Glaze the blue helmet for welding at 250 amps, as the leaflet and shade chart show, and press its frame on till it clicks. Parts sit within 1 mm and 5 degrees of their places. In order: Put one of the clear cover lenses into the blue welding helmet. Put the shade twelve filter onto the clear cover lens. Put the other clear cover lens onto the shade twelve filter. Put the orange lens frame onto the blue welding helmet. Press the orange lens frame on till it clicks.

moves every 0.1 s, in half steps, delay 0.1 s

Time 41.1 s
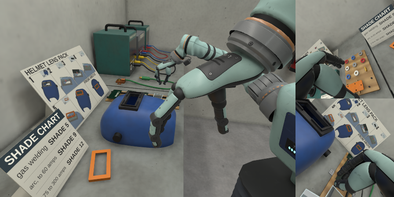C529 R517582443497600500401497516005t513528605i518545606m504545606e605565467 L515538298500600500598500520080t513510603i518411604m503410605e569518239

R506506501t500495500i500514501m500511500
R511520504502500500500t500489500i500518501m500514500
R518538507506496499500t500484500i500519500m500517500
R522554510512494498500t500482500i500518499m500517500
R524564512518492497500t500482500i500517499m500519500
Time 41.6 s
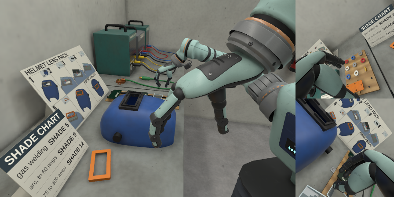C529 R519588444497600502401497515025t513521605i518559607m504557605e608568467 L515538298500600500598500520080t513510603i518411604m503410605e569518239

R524572512520490496500
R518570511516492497500
R512564510514494498500
R508550509
R503532506
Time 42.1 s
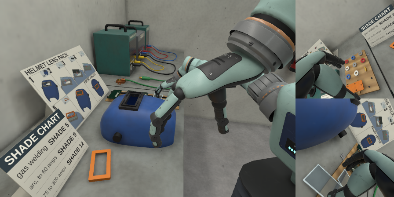C529 R523607448499598517400498507060t513503605i518575606m504575605e615577465 L515538298500600500598500520080t513510603i518411604m503410605e569518239

R502514502
R504502501
hold
hold
R502514502
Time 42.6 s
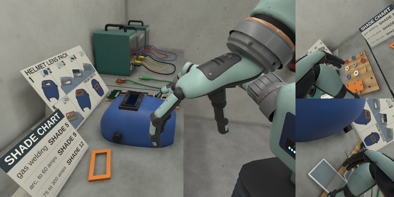C529 R524612449499598518400498507060t513502605i518575606m504576605e616580464 L515538298500600500598500520080t513510603i518411604m503410605e569518239

R503530504502498500500
R502526502
R502514502500500500500
R502504500
Rt500501500
